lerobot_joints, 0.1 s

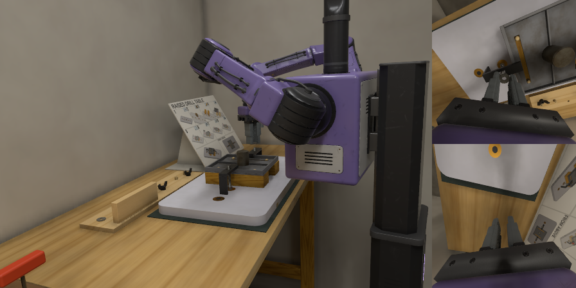R joints 163 55 14 107 -33 -90 107, 460 -381 145, 0 1 -100, 85 52 0, 18. L joints 119 -10 75 83 -31 -91 90, 372 -156 126, 0 1 -100, 38 93 1, 21. Torso joints 706. Base. Camera -186 945 363, 54 -82 -20, -84 -54 -6
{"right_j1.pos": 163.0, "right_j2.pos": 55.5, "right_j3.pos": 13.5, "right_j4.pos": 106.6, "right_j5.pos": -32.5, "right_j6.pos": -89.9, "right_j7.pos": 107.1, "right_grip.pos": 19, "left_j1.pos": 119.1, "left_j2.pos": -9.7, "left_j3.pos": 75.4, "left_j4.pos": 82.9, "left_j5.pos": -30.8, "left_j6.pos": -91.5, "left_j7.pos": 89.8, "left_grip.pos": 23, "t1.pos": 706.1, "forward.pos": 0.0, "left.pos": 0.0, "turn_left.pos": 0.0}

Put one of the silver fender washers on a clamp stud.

{"right_j1.pos": 163.0, "right_j2.pos": 55.5, "right_j3.pos": 13.6, "right_j4.pos": 106.6, "right_j5.pos": -32.6, "right_j6.pos": -89.9, "right_j7.pos": 107.1, "right_grip.pos": 19, "left_j1.pos": 118.1, "left_j2.pos": -10.6, "left_j3.pos": 75.0, "left_j4.pos": 82.7, "left_j5.pos": -32.1, "left_j6.pos": -90.2, "left_j7.pos": 90.4, "left_grip.pos": 0, "t1.pos": 706.4, "forward.pos": 0.0, "left.pos": 0.0, "turn_left.pos": 0.0}
